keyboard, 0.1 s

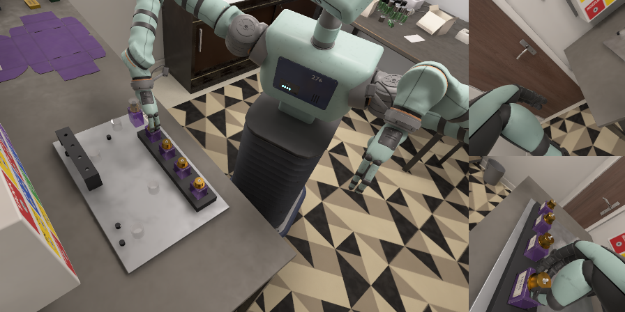R -162 695 661, -1 100 -2, 34 -1 -94, 18, tips 13 23 104, 22 52 105, 6 54 105. L 338 473 373, 0 100 0, 50 0 87, 81, tips 13 10 103, 18 -89 104, 3 -90 105. Base. Camera 784, 11 77 63, 99 -14 0

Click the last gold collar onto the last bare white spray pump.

R> z2 thumb 0 -1 0 index -1 1 0 middle 1 1 0
